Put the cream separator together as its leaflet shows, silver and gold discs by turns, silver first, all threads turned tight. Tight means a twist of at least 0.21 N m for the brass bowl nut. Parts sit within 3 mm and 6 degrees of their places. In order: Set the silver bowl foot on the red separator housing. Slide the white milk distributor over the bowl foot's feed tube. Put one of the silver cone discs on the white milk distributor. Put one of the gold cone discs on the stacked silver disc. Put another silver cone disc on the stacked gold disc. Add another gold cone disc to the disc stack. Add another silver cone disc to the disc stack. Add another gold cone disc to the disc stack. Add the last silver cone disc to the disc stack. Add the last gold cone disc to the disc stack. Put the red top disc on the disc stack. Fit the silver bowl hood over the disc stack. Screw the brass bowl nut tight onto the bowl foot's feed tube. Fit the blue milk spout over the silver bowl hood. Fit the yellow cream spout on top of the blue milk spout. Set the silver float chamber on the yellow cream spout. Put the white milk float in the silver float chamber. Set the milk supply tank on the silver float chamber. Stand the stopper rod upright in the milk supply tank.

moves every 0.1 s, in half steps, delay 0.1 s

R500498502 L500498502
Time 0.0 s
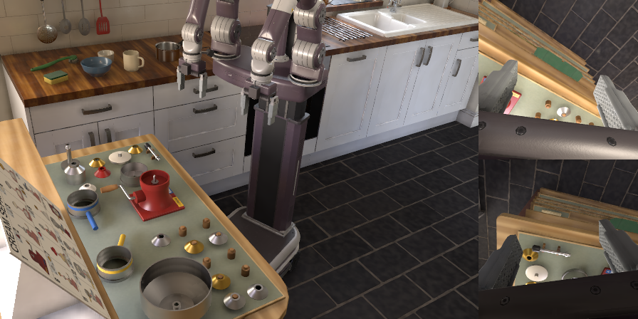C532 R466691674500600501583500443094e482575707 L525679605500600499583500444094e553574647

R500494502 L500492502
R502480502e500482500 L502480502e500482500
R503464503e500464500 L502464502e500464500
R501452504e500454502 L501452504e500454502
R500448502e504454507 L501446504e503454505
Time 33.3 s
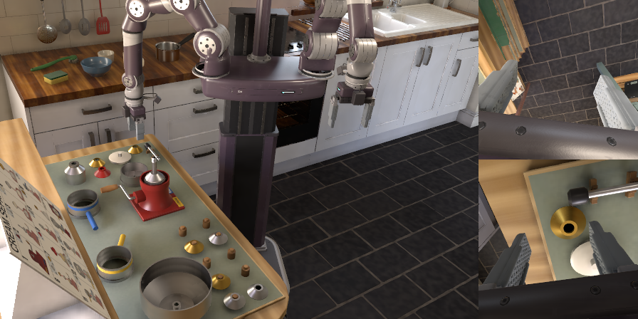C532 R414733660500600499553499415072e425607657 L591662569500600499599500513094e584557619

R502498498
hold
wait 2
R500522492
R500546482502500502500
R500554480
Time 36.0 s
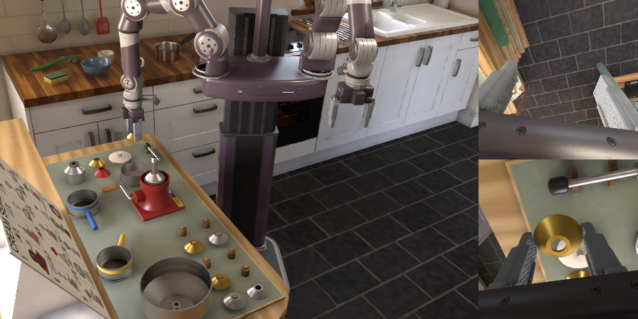C532 R414728651499600500553501415057e422604651 L591662569500600499599500513094e584558619

R505404431e508406443 Le500502500
R505424438
R505440448
R504448452
R502452453
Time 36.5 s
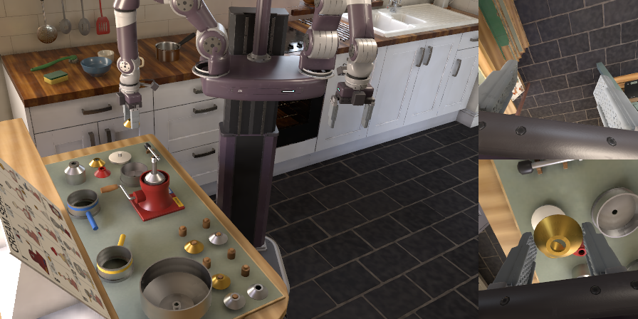C532 R415707636499600500553501415057e424582638 L591662569500600499599500513094e584558619

R504462454500500498500
R505468456
R503472458
R504478462
R504488471
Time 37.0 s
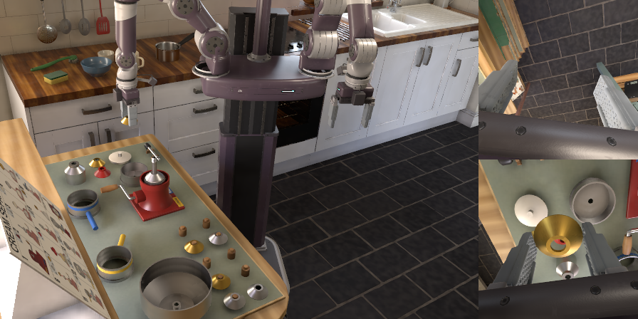C532 R416699624500600500553500415057e428573628 L591662569500600499599500513094e584558620

R503496485
R503498497
hold
hold
hold
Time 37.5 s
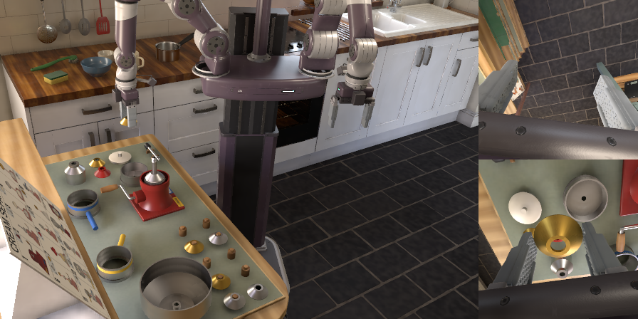C532 R416698621500600500553500415057e430572625 L591662569500600499599500513094e584558620

hold
R503498503
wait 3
B502501500
B510505500
B523510500
B535515499
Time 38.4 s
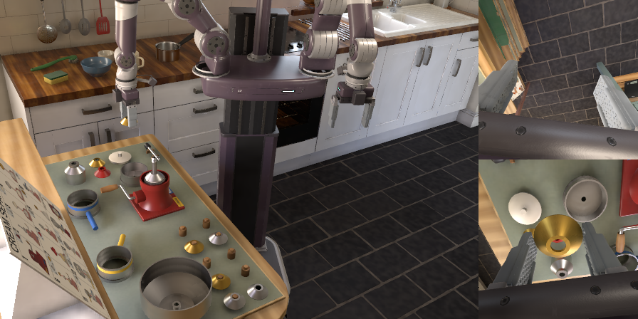C532 R416698621500600500553500415057e431572624 L592662569500600499599500513094e585558618

B545519499
B552522499
B557524499
B557525499
B554524499
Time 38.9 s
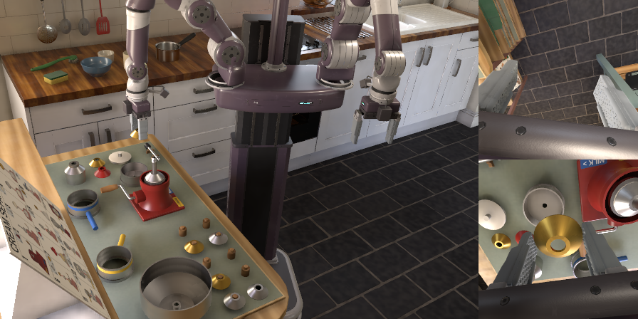C532 R431698597500600500553500415057e444572601 L606662544500600499599500513094e598558595

B549521499
B541517500
B531513500
B518508500
hold
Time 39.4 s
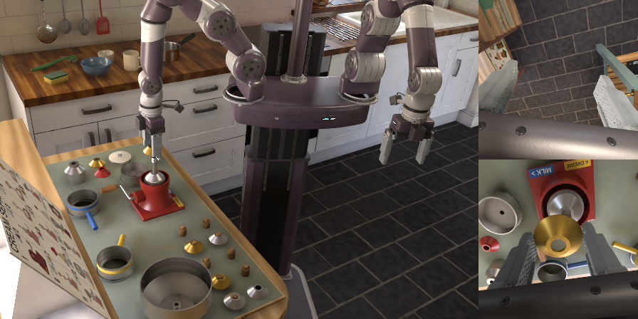C532 R444698574500600501553501415057e458572579 L619662521500600500599500513094e611558572

hold
hold
hold
hold
hold
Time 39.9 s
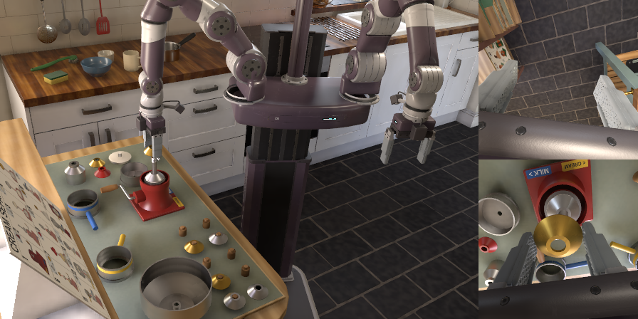C532 R444698574500600500553500415057e458572578 L619662521500600499599500513094e612558571

hold
hold
hold
hold
hold
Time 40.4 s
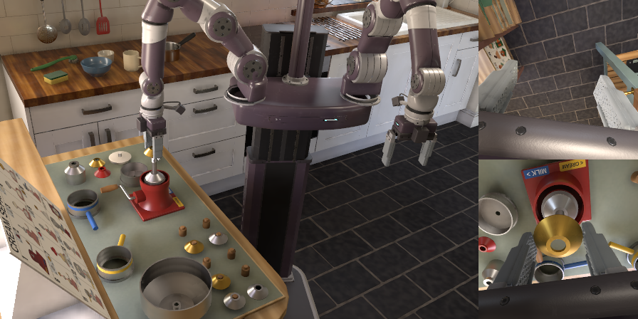C532 R445698573500600500553500415057e459572577 L620662520500600499599500513094e612558571

hold
hold
hold
R504524499
R505550497
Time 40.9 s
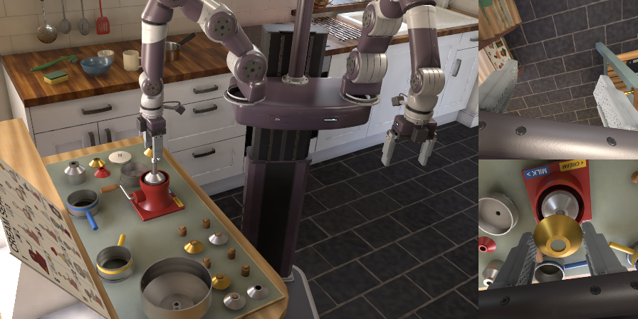C532 R445698573500600500553500415057e459572577 L620662520500600499599500513094e612558571

R503556497
R502554498
R502564500
R502570502
R502546502
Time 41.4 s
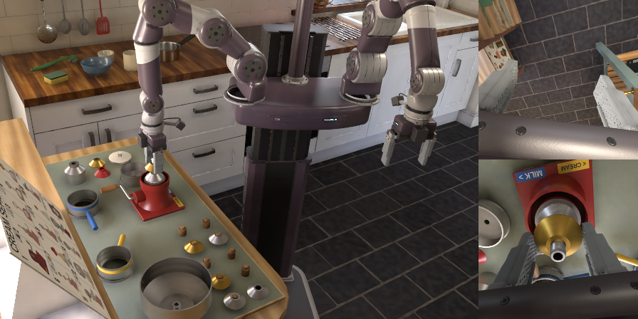C532 R445713572501600500553500415057e449586574 L619662520500600499599500513094e612558571

R502518502498500500510
R504500501498500500509
R502498502
hold
hold
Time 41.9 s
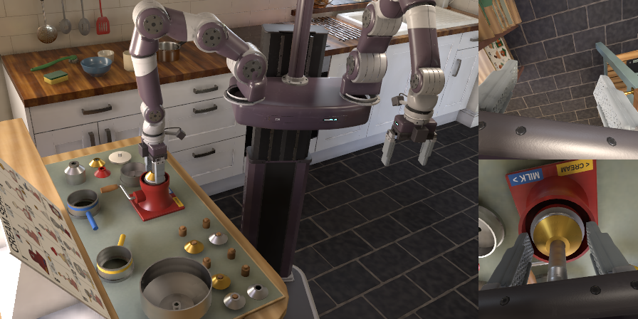C532 R445720572500600500553499415066e446593573 L620662520500600499599500513094e613558571

hold
hold
hold
R502484502
R502466502
R502432502
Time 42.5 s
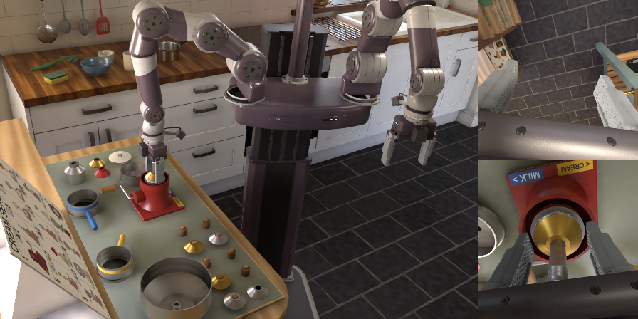C532 R445719572500600500553499415066e447592573 L619662520500600499599500513094e612558571

R504402501502498500506
R515388484500490500500
R531392463500478500500
R551424432500464498500
R565456406500454498500
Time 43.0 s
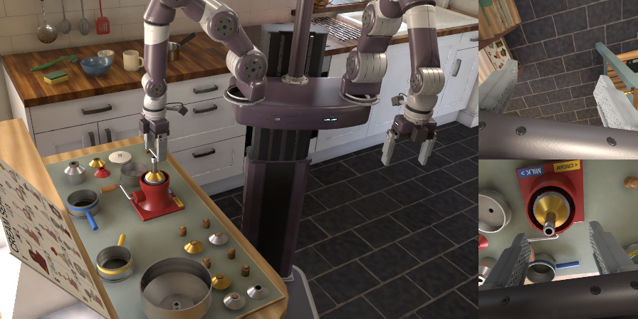C532 R448695568499600500559500419072e463569574 L620662520500600499599500513094e613558571

R573484392500444498500
R574502388500438500500
R576514389500432500500
R579518393500428498500
R579524393498422498500
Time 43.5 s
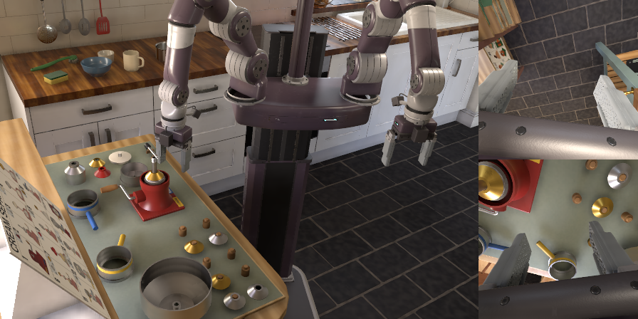C532 R466691541499600501591501459072e479566556 L620662520500600499599500513094e612558571

R577530393498420498500
R576536396498420498500
R576538396498420498500
R574542396500420498500
R574544398498422498500
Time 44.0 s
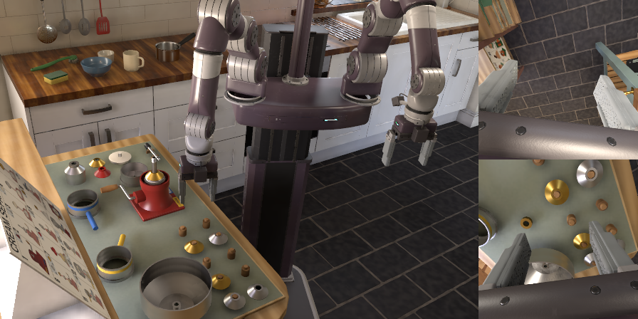C532 R485700513499600501595501530072e494577536 L620662520500600499599500513094e612558571

R572548400498426498500
R570554401498432498500
R569560403498438498500
R566564408498444498500
R556566420498454498500
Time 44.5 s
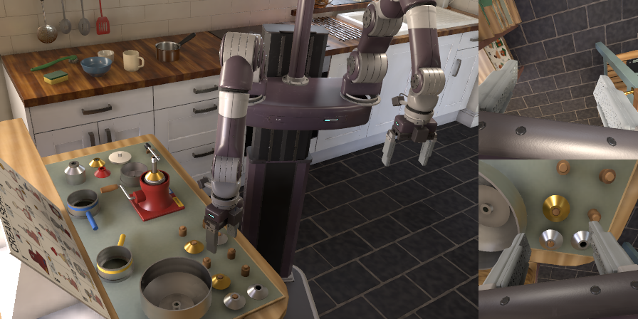C532 R503714486500600501557499582072e507596521 L620662520500600499599500513094e612558571

R546566439498464498500
R530556461496476499500
R516544480496486501500
R507522492
R502506500
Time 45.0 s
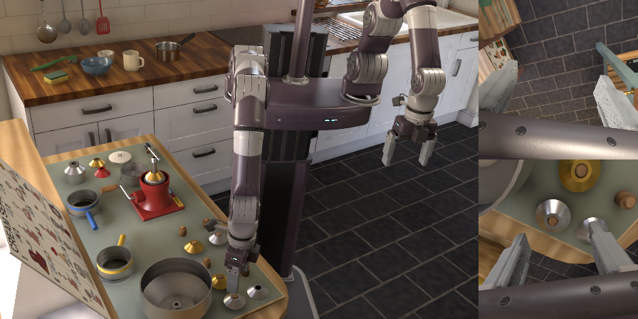C532 R513729471500600501531500595072e514617515 L620662520500600499599500513094e612558571

hold
hold
hold
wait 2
R498498500
hold
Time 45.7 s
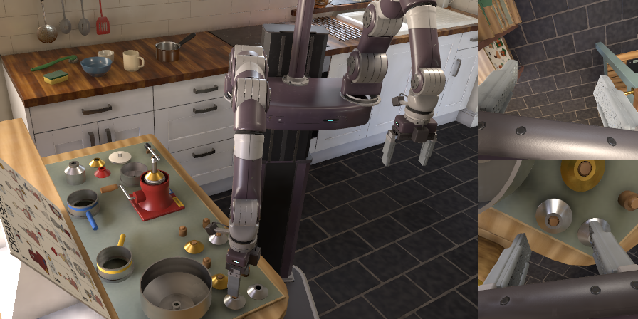C532 R514730471500600500531500595072e514618514 L620662520500600499599500513094e612558571

hold
hold
R498522500
R495546497500498498500
R495556497
R495552497
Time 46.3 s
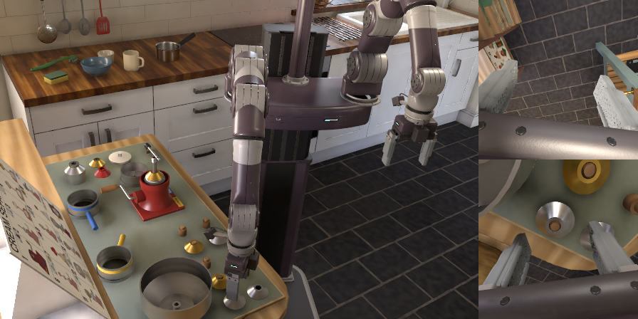C532 R513735470500600500530500595072e513623514 L620662520500600499599500513094e612558571

R498544500
R500534502
R500518502
hold
hold
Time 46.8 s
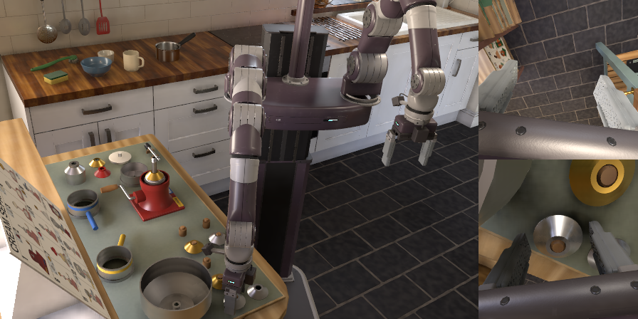C532 R512746469500600500530500595072e513635514 L620662520500600499599500513094e612558571

R500498502500500500476
hold
hold
hold
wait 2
R501484504500500500490
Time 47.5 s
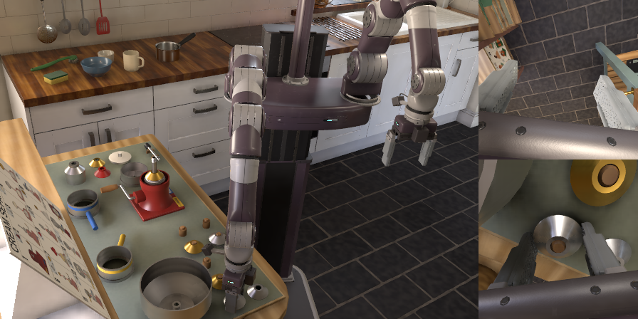C532 R512746469500600500530500595056e513635514 L620662520500600499599500513094e612558571

R499466504500502500500
R494434510500504500500
R488408521500506500500
R473398545502512500500
R456406569502518500500
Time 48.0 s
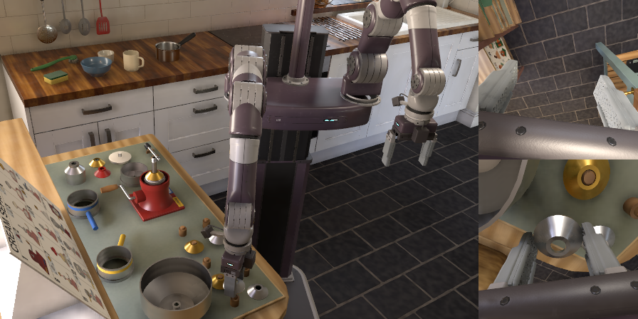C532 R511731472500600499533501594056e512620514 L620662520500600499599500513094e612558571

R443418586502522500500
R437430596504526499500
R434442600504528499500
R432448603502530502500
R431456607502532502500
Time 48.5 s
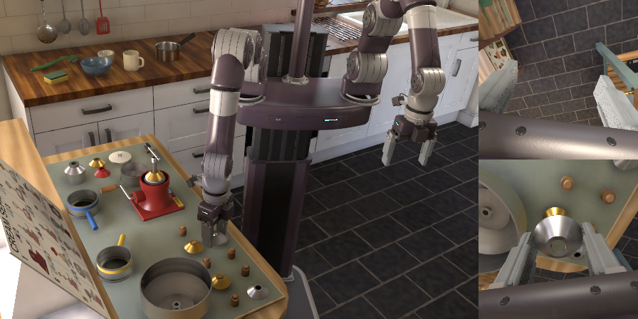C532 R495712496501600499554500584056e501593524 L620662520500600499599500513094e612558571

R432462609502534500500
R430468609502534500500
R428472610502534502500
R428476610502534502500
R428480612502534500500
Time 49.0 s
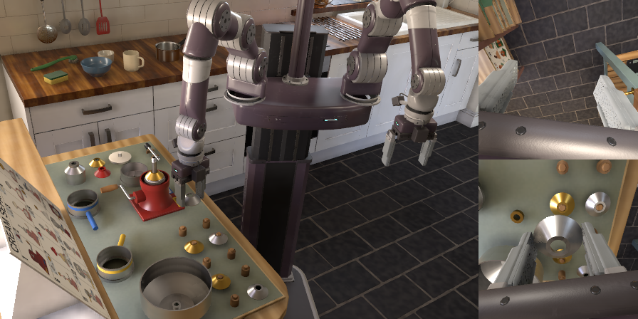C532 R476703524501600499577500564056e486579539 L620662520500600499599500513094e612558571

R429486614502532500500e430480564 Le500502500
R429490614502530502500
R429494616502528502500
R429496616502526502500
R437500608502520500500
